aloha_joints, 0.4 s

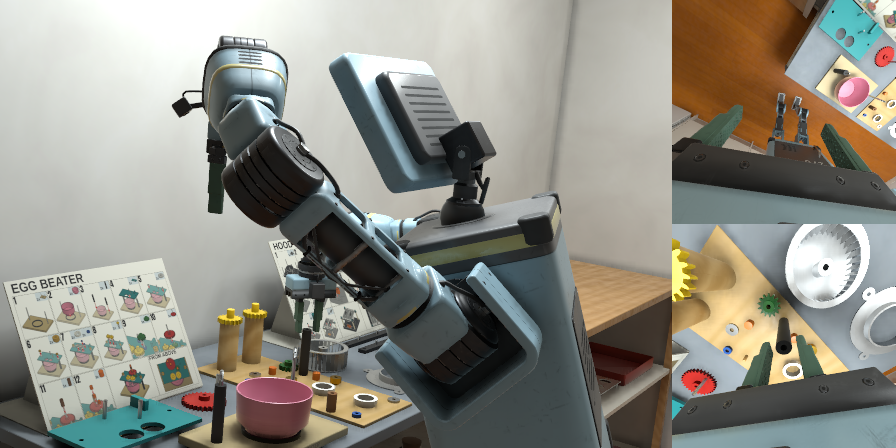R joints 113 72 -105 73 95 -80 50, 476 -586 944, 0 0 -100, -76 -64 0, 34. L joints 152 31 -89 87 -53 113 -116, 406 161 1332, 0 0 -100, 0 -100 0, 110. Torso joints 464. Base. Camera -104 1510 1544, 24 -96 -16, -96 -26 9
[2.648, 0.546, -1.559, 1.526, -0.918, 1.965, -2.022, 1.00, 1.976, 1.256, -1.829, 1.274, 1.650, -1.397, 0.878, 0.31, 0.464, 0.000, 0.000, 0.000]

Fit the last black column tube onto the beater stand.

[2.648, 0.546, -1.559, 1.527, -0.918, 1.965, -2.021, 1.00, 1.923, 1.244, -1.832, 1.259, 1.654, -1.342, 0.874, 0.31, 0.464, 0.000, 0.000, 0.000]
